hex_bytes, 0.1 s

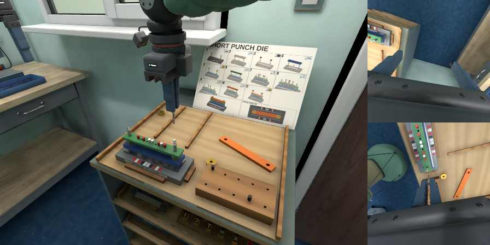R -32 206 376, 0 100 -1, 45 1 89, 7. L -430 107 473, 0 100 0, -93 0 37, 110. Base. Camera 431, -2 56 83, 100 3 0

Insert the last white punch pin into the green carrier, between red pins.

9247ED7D1800800800FFD800800800800800800000800800800
